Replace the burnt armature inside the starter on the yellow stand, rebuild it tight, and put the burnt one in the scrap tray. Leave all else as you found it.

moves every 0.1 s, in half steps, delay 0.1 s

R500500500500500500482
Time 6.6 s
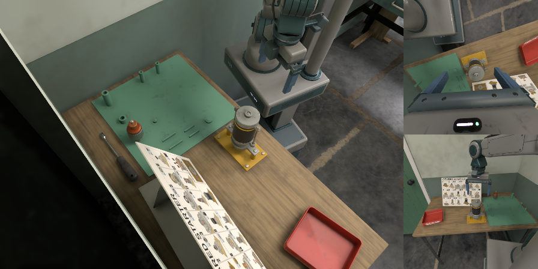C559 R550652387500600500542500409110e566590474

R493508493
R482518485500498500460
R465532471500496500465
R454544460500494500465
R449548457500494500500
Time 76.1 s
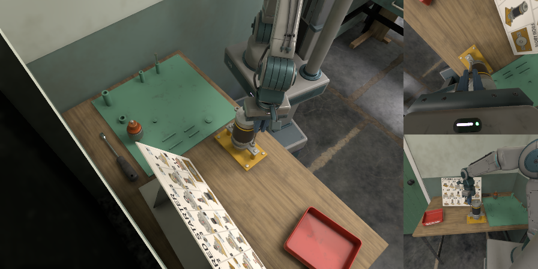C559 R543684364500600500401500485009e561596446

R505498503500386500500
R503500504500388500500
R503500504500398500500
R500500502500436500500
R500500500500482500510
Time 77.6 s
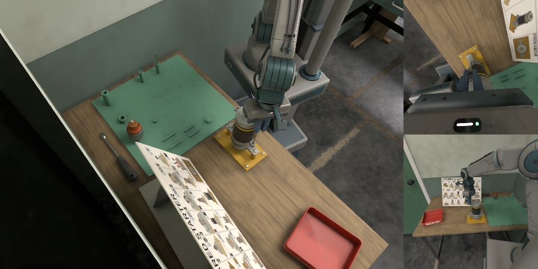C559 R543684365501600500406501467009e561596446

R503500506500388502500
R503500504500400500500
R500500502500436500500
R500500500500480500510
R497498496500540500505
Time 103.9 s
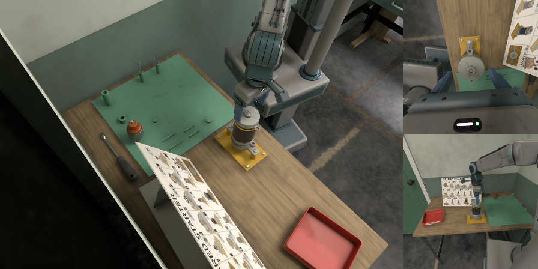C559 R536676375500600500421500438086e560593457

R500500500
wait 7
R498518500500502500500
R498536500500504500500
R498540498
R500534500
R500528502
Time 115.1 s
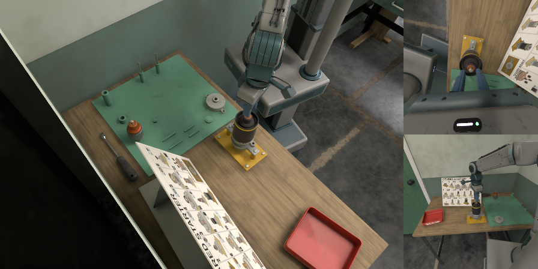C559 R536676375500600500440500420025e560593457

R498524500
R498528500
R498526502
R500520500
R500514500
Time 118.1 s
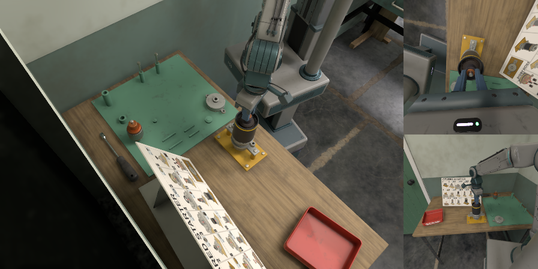C559 R536682375500600500440500420019e560593455

hold
hold
hold
R500500500492500487509
R500500502482500474500
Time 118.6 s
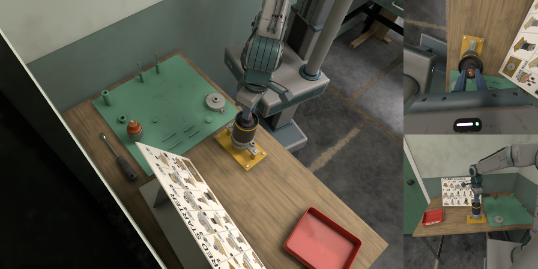C559 R536680375500600500440500420019e560593456

R498500502480500471500
R502500498480500475500
R505502495488500486500
R505502495495500497497
R507504495
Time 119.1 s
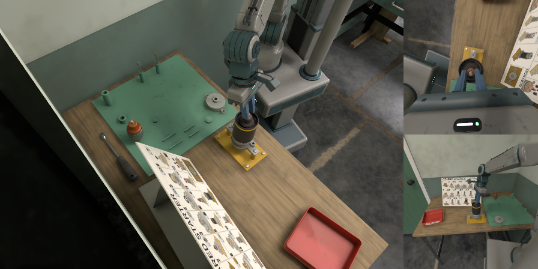C559 R536680375520597485440500420018e558593459

R507506495500500500497
R506504497
hold
hold
R500500500500500500512
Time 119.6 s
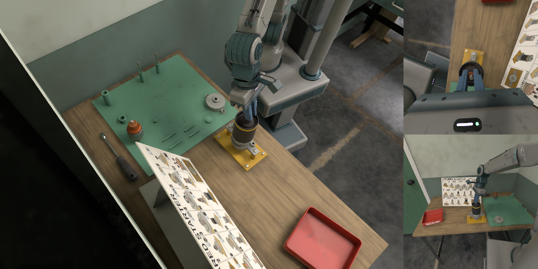C559 R538681374521597484440500420012e558593459

hold
hold
hold
hold
R496498503505500507500
R493494505515500518500
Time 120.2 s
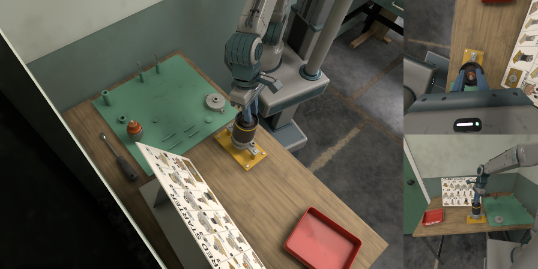C559 R538681374520597485440500420024e558593459

R495492505518500524500
R494492503515500522500
R495494505510500515500
R496496503508500511500
R498498502507500507500
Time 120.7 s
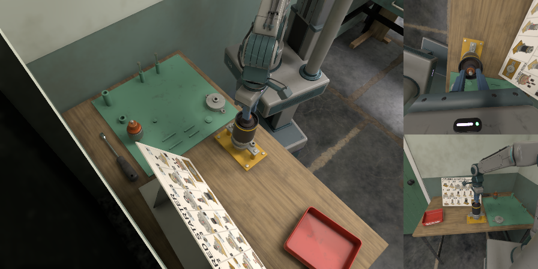C559 R536679375503600497440500420024e559593457

hold
R498500500500500502500
hold
hold
hold
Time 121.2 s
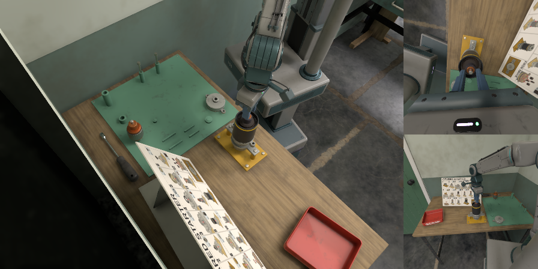C559 R536679375500600500440500420024e560593456

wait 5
R500510500
R498520502502500500500
R498520502
R500516500
R500508500
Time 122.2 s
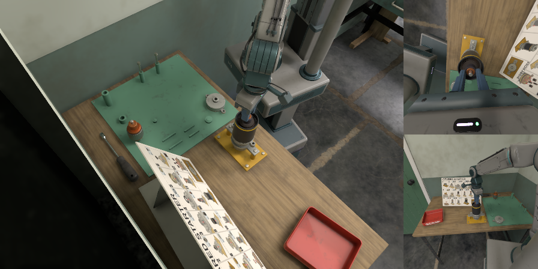C559 R536682375500600501440501420024e559593455

hold
hold
R500504500500500500494
hold
R500504500500500500494
hold
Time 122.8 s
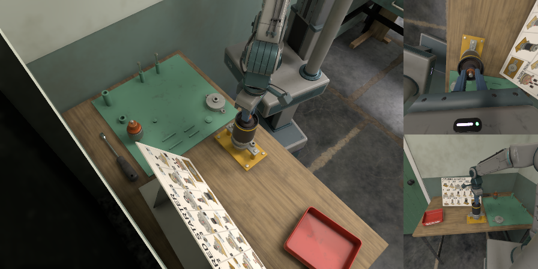C559 R536683375500600500440500420020e559594455

hold
R500504500500500500494
hold
hold
R500514500500500500492
R500522500
R500524500
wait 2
R500522500
R500512500
R500498500
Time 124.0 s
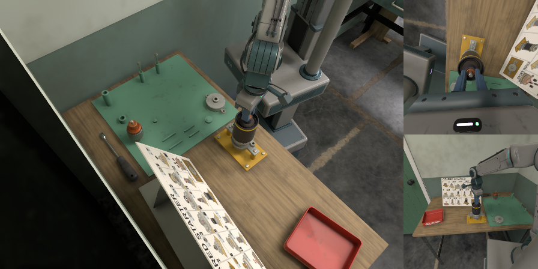C559 R536683375500600500440500420019e559593455

R500492500
R500488500
R500486500
R500488500
hold
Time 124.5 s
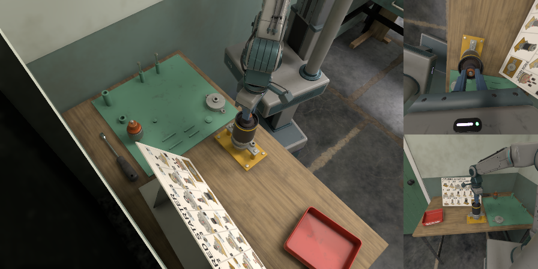C559 R536681375500600500440500420019e559593455

hold
hold
R500500500490500487509
R500500500482500474500
R498500502480500471500
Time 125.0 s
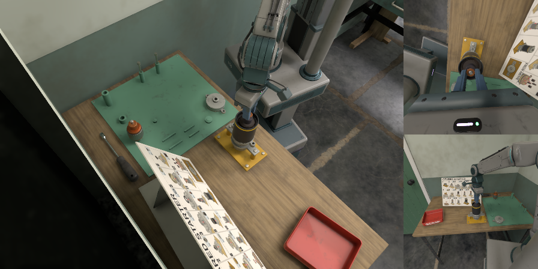C559 R536680375506600496440500420020e559593456

R502500498480500475500
R506502497488500486500
R505502495
R507504495
R507504495
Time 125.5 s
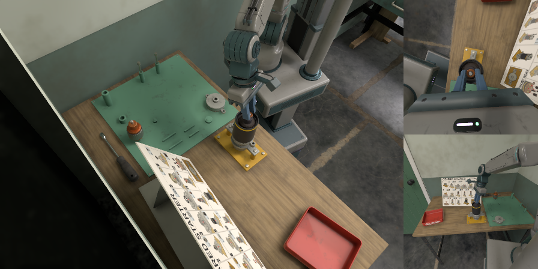C559 R537680375521597485440500420020e558593459

R509504495
R507502495
R505502495
R504500497
R502500500
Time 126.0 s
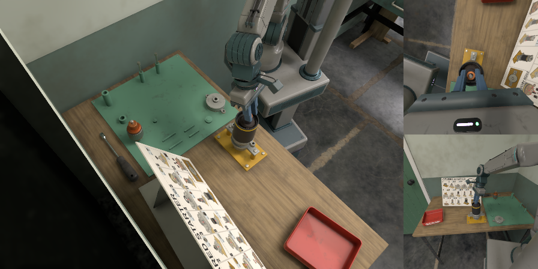C559 R538681374521597485440500420020e558593459

R498498502
hold
hold
hold
R500488500500500500492
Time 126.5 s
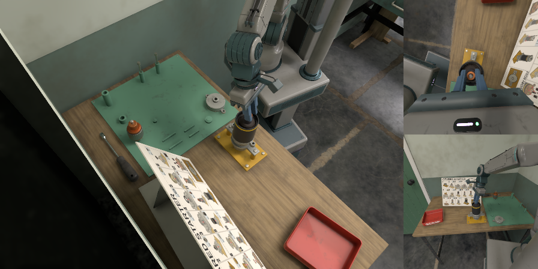C559 R538681374521597485440500420020e558593459

R498474500
R494470501
R484474502
R462484504
R436494507
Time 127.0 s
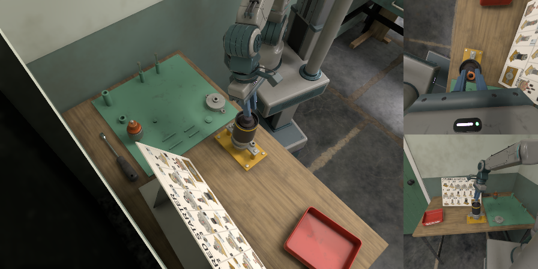C559 R535675374521597484440500420019e558592460

R414504508
R402508510
R397514511
R395516511
R395518511
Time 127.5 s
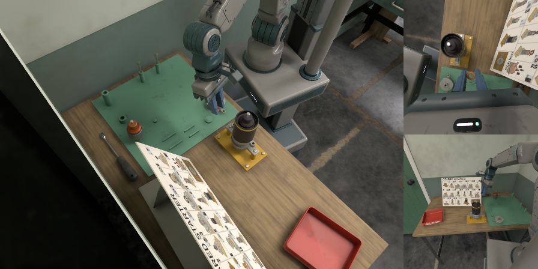C559 R510676377521597485440500420019e551595454

R397518511
R397518511
R397518511
R397518511
R397516511
